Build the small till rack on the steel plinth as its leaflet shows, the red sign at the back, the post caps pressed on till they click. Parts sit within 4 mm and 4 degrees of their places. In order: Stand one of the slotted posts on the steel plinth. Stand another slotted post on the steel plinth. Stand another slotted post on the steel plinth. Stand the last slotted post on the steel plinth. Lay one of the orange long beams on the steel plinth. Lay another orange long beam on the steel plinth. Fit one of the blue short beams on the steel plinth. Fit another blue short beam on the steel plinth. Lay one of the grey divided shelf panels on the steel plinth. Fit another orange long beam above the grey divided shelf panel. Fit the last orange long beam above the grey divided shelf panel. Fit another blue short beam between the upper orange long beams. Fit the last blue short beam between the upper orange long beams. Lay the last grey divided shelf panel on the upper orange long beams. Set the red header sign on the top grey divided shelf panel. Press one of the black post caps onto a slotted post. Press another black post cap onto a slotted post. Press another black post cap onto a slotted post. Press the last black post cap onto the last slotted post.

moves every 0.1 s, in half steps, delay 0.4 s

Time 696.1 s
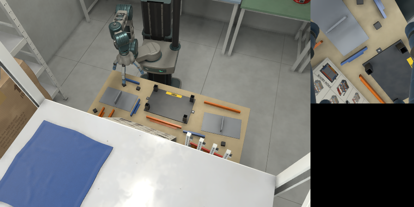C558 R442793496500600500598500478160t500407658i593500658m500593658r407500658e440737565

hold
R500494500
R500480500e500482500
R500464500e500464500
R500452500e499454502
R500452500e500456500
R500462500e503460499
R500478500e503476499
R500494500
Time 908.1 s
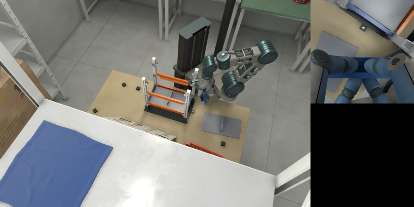C558 R559808460500600502560499580017t500478655i518500657m500514657r487500655e631731466

R494500501503508502500i477503486m503478486r509503495
R498500499502502501500i477503486m503478486r509503495
Ri477503486m503478486r509503495
Ri477503486m503478486r509503495
Ri477503486m503478486r509503495
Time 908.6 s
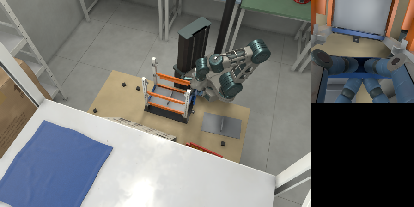C558 R550810461499600508583496556017t500478655i518500657m500514657r487500655e620728465

R496500502i477503487m503478487r509503496
R491500503499498502500i477503487m503478487r509504496
R487500506i477503487m503478487r509504496
R486502507i477503486m503478487r509504495
R489500509i477503487m503478487r509504495
R492500512i477503487m503478487r509504495
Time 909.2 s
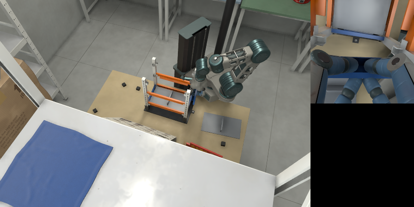C558 R550810461499600508583496556017t500478655i518500657m500514657r487500655e620728466

R493500510i477504486m504478486r508504495
R492500509i477504486m504478486r508504495
R488500507500506500500i477504486m504478486r508504495
R485500505500514500500i477504486m504478487r508504496
R484500502502516501500i477504486m504478487r508504496
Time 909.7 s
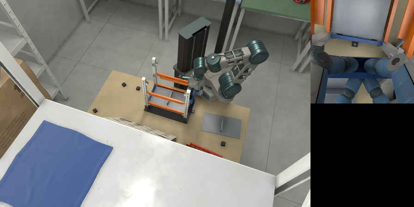C558 R547810463498600508582497557017t500478655i518500657m500514657r487500655e618728463

R488502500502516501500i477504486m504478486r508504496
R496506499500510500500i477504486m504478486r508504496
R498510499t501504498i476504486m504478486r508504496
R498514499i476504486m504478486r508504496
R500516500i476504486m504478486r508504496
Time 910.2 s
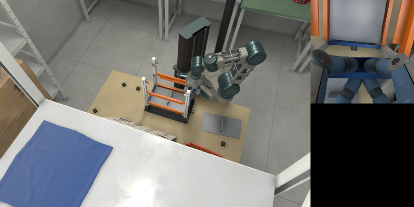C558 R544810465499600508587497550017t500478655i518500657m500514657r487500655e614727462

R500516500t501504498i476504486m504478486r508504496
R500516500i476504486m504478486r508504496
R500512500t501504498i476504486m504478486r508504496
R498506499t501504498i476504486m504478486r508504496
Rt501504498i476504486m504478486r508504496
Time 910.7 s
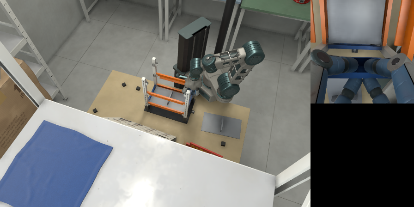C558 R543813465499600508589497546017t500478655i518500657m500514657r487500655e612727461

R500502500t501504498i476504486m504478486r508504496
Ri476504486m504478486r508504496
Ri476504486m504478486r508504496
Rt500503499i482503490m503483490r506503497
Rt500501500i494501497m501494497r502501499
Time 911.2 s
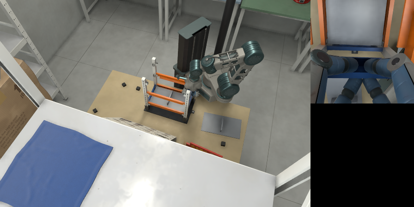C558 R543816465499600508589497546017t500478655i518500657m500514657r487500655e611727461

R501500498t500499500i501500500m500501500r499500500
R501498498t500497500i503500500m500503500r497500500
R500496500t500495500i505500500m500505500r495500500
R500484500t500489501i512500499m500516499r485500501
R500468500t500489502i513500499m500518499r485500502
R502450501t500495502i508500500m500512500
R507436500498498499500t500502501m500504500
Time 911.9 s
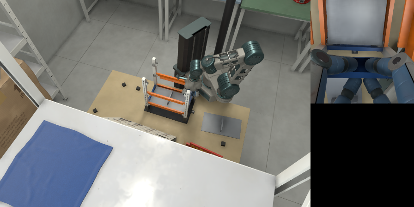C558 R543815465499600508589497546021t500476655i520500658m500516657r485500655e611727461

R525432495498490499500t500504501i499500501m500499501r498500501
R543438490498478499500
R553460477498466499500i499500500
R555484467499456497500
R557502456498444496500
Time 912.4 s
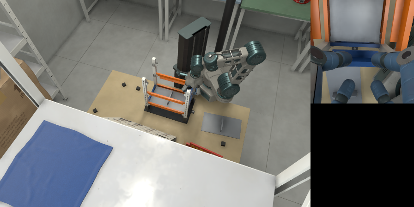C558 R543805465499600507589498546047t500467657i532500657m500533657r470500657e615728462

R558510448497434498500
R557516439497430498500
R556522434498428496500
R551526430498426496500e496494536
R548528426498426496500e484486528
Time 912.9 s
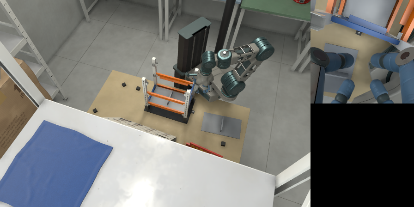C558 R557796458497600505567498574043t500469658i531500658m500531658r469500657e628730472

R546530423497426498500
R544532419497428498500
R538536413498430496500
R533536409498432496500
R527538405497434498500
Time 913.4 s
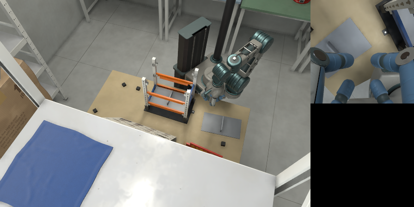C558 R571802440497600503506498600043t500469658i531500657m500531658r469500657e628729484

R522540402497434498500
R513542396497438498500
R504544392497442498500
R493546390497444498500
R486546390497448498500
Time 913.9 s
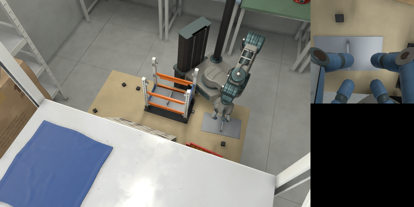C558 R581812417498600501445498583043t500469658i531500657m500531658r469500657e615725476

R480546389498450499500
R473546389498452499500
R467546390497456498500
R463546392496458499500
R461544395497460501500
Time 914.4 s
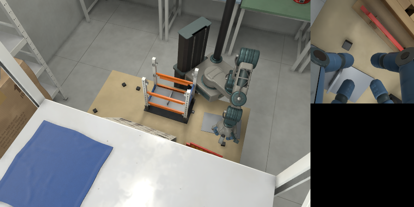C558 R582824388499600501410499543043t500469658i531500657m500531658r469500657e603727450

R460542397497460501500
R458540403498462499500
R460538411498462499500
R464534424496464499500
R470528437496466499500
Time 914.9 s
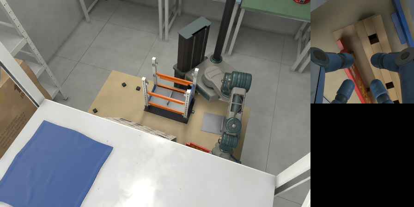C558 R575835360500600501400500502043t500469658i531500657m500531658r469500657e591739422

R479516460497474501500
R487508480498482499500
R494504491498490499500
hold
hold
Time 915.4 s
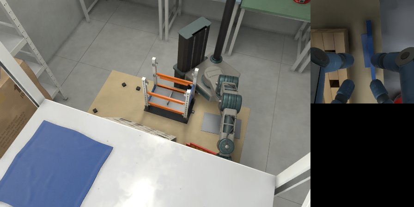C558 R566845338500600501405500468043t500469658i531500657m500531658r469500657e581756404

hold
R500520500t500505500i495500500m500495500r505500500
R498542499
R498558499i495500500m500495500
R500562500t500503499i496500499m500496499r504500499
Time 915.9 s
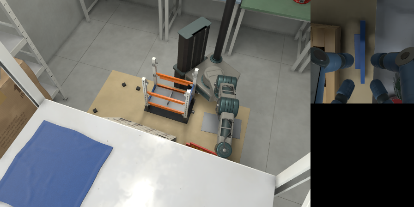C558 R564846335500600500408500460043t500469658i531500657m500531658r469500657e579759402

R500554500t500506498i491500497m500491497r509500497
R501542498t500501500i499500500m500499500r501500500
R500528500t500499501i501500501r499500501
R500520500t500497501
R500510500
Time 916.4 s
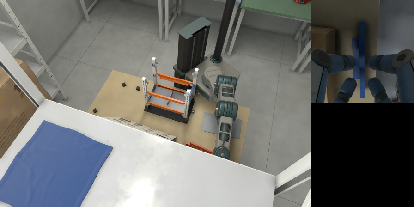C558 R564859335500600501408501460032t500475657i525500657m500525657r474500657e578764400

hold
Ri501500500m500501500
hold
Rt500505500i495500500m500495500r505500500
Rm500495500
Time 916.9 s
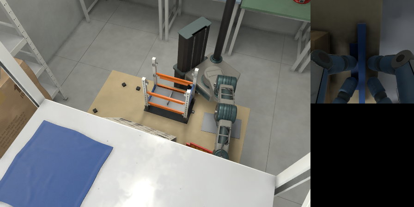C558 R564865335500600500408500460031t500475657i525500658m500525657r475500657e578768398

Rt500505500r505500500
Rt500505500i495500500m500495500r505500500
Rt500505500i495500500m500495500r505500500
Rt500505500i495500500m500495500r505500500
Rt500503498i494500497m500495497r505500497
Rt500509495i486500492m500486492r514500492
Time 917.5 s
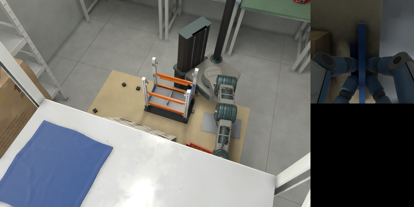C558 R564865335500600500408500460022t500480657i520500658m500521657r480500657e578768398

Rt500514491i477500486m500478486r522500486
Rt500515492i477500486m500478487r523500487
hold
R500492500t500513493r521500488
R500482500
R502472501
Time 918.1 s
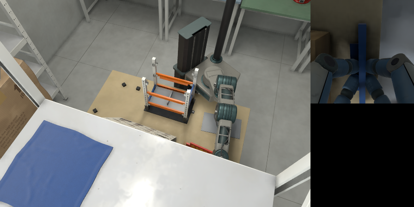C558 R564865335500600500408500460014t500483657i517500657m500517657r483500657e578768398

R502470501
R500474500
R499482502
R498490499
hold
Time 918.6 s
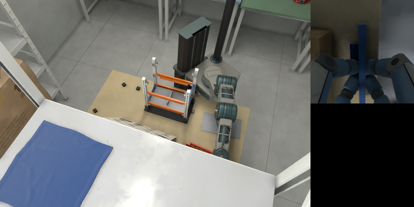C558 R564861335500600500408500460014t500484656i516500657m500516656r484500656e578766399

hold
R500480514
R499458531
R496442550
R494436563
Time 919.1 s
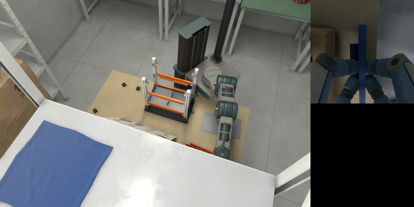C558 R564857335500600500408500460014t500484656i516500657m500516656r484500656e578764400

R495442580
R493454594502500501500
R495472602
R497486606
R500494610
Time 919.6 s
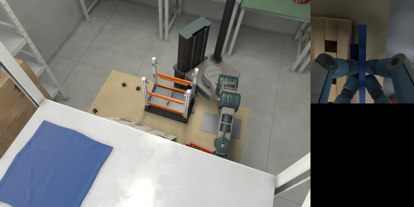C558 R563846344500600499408500460014t500484656i516500657m500516656r484500656e580751408

R501500611
R503514608
R506530604
R504550599
R503566590e500502514
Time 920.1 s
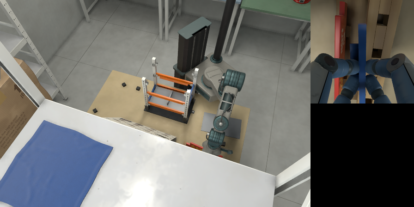C558 R562839371500600499408500460014t500484656i516500657m500516656r484500656e585735428

R502574578
R503570564501500498500
R501556539
R499542516
R501528503
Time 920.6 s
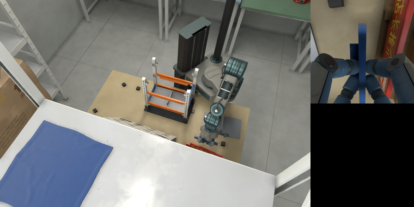C558 R563850398500600500408500460014t500484656i516500657m500516656r484500656e587730440

R500518500
hold
R500502500
hold
hold
